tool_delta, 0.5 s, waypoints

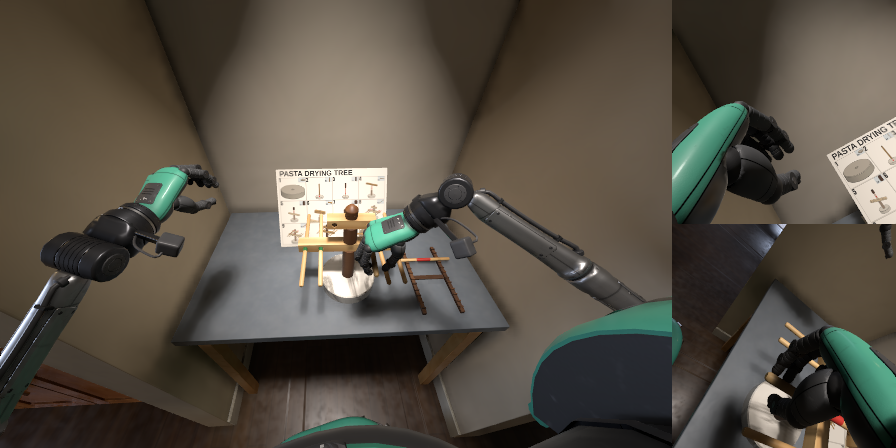R 94 397 304, 0 100 5, -100 0 -1, 20, tips 15 30 124, 24 64 126, 6 64 125, -10 40 66, -22 39 60. L -265 270 400, 20 63 75, -3 77 -63, 20, tips 15 -30 125, 21 -64 125, 4 -64 125, -12 -65 122, -28 -67 109. Base. Head -15 40. Camera 672, 0 67 75, 100 -1 0

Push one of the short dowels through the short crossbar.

R502500500500501500489t500505500i500493500m500495500r500500499l501500500 L499500501500500500501t500501500i500499500m500500500l500500500 B500500500
